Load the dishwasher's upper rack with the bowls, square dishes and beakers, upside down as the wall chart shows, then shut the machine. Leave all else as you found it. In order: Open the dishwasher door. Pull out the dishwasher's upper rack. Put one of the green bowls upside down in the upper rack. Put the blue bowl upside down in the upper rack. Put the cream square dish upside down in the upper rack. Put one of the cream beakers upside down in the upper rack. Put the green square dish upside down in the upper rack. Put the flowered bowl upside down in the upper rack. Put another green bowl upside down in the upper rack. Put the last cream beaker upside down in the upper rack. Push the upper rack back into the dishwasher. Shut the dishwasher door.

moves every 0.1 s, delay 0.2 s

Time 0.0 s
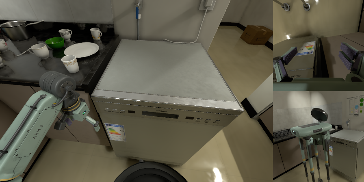C545 R441618314500600500404500529120e416595237 E517545

hold
R500498500
R500493500e500493500
R500486500e500485500
R500479500e500479500
R500474500e500476501
R500473500e499476501
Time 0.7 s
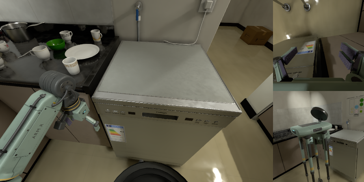C545 R441617314500600500404500529120e416594237 E517545

R500477500e500478501
R500479500e500479500
R500479500e500479500
R500481500e500480500
R500482500e500481500
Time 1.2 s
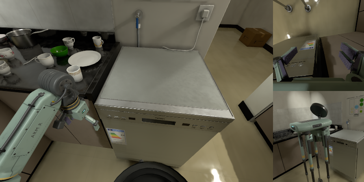C545 R441616314500600500404500529120e415594237 E517545

R500482500e500482500
R500482500e500482500
R500483500e500482500
R500483500e500483500
R500484500e501484500
